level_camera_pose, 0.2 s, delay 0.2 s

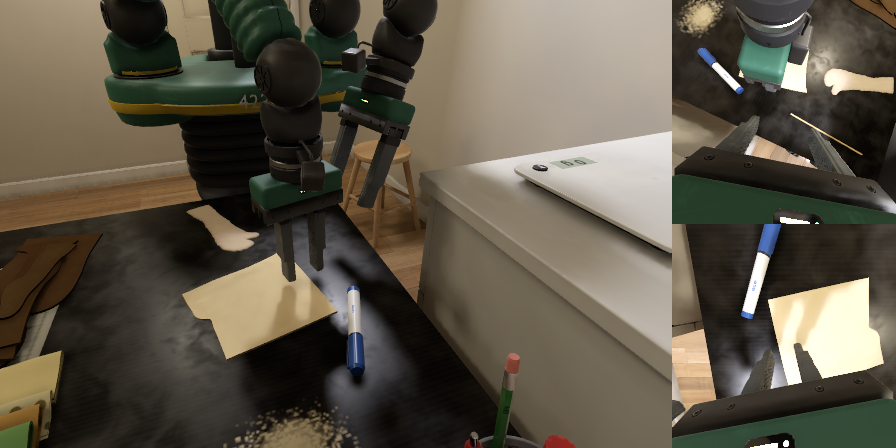R -53 334 449, 0 100 0, -84 0 -54, 34. L 18 257 544, -31 93 -20, -54 0 84, 80. Base. Camera 362, -1 51 86, 100 1 0
R487584362500600500416500446034 L504564386469593480446500584080 B500500500

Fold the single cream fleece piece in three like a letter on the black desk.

R487586362500600500416500446034
